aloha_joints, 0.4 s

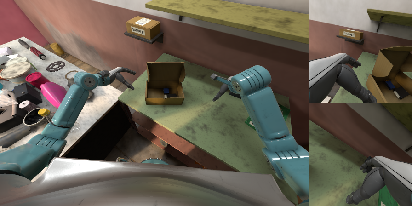R joints 31 35 -20 124 11 -108 66, 488 -302 929, 9 6 -99, 77 -64 3, 84, tips 15 -3 125, 21 97 125, 4 97 125. L joints 25 30 -14 107 54 -54 44, 547 152 931, 10 -78 -62, -99 -11 -2, 96, tips 15 12 123, 21 -101 126, 4 -106 125. Torso joints 297. Base. Head 4 57. Camera 142 5 1339, 54 4 -84, 7 -100 0
[0.428, 0.529, -0.251, 1.859, 0.950, -0.947, 0.772, 1.00, 0.015, 0.012, 0.123, 0.021, -0.101, 0.126, 0.004, -0.106, 0.125, 0.534, 0.612, -0.357, 2.166, 0.185, -1.885, 1.151, 0.88, 0.015, -0.003, 0.125, 0.021, 0.097, 0.125, 0.004, 0.097, 0.125, 0.297, 0.000, 0.000, 0.000, 0.070, 0.998]

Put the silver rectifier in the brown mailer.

[0.427, 0.529, -0.252, 1.858, 0.949, -0.946, 0.771, 1.00, 0.015, 0.012, 0.123, 0.021, -0.106, 0.124, 0.004, -0.106, 0.125, 0.416, 0.729, -0.138, 2.079, 0.211, -1.814, 1.231, 0.88, 0.015, -0.003, 0.125, 0.021, 0.097, 0.125, 0.004, 0.097, 0.125, 0.298, 0.000, 0.000, 0.000, 0.070, 0.998]
